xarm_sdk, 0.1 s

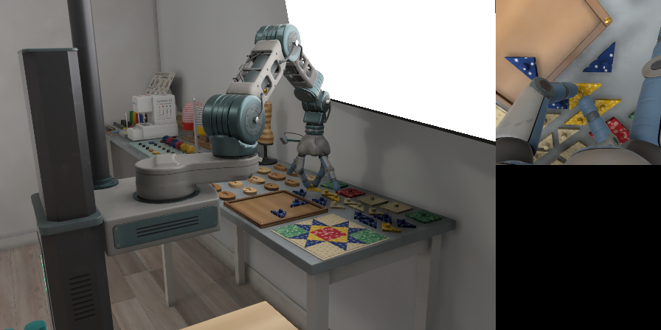R 591 148 55, -6 0 -100, 100 1 -6, 9, tips 0 -15 158, 122 0 140, 0 14 158, -121 0 140. Base. Camera -245 -963 465, 46 85 -24, 87 -48 -3
arm.set_servo_cartesian([590.9, 147.7, 55.1, -176.4, 0.1, 90.4])
arm.set_gripper_position(49)
arm.move_thumb(0.0, -14.5, 157.8)
arm.move_index(122.1, 0.0, 139.9)
arm.move_middle(0.0, 13.8, 158.2)
arm.move_ring(-121.0, 0.0, 140.3)
base.move(0.0, 0.0, 0.0)

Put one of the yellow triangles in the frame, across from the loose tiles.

arm.set_servo_cartesian([546.2, 144.2, 65.6, -176.2, 0.1, 90.4])
arm.set_gripper_position(0)
arm.move_thumb(0.0, -13.3, 157.6)
arm.move_index(122.0, 0.0, 140.1)
arm.move_middle(0.0, 10.4, 156.9)
arm.move_ring(-120.4, 0.0, 140.8)
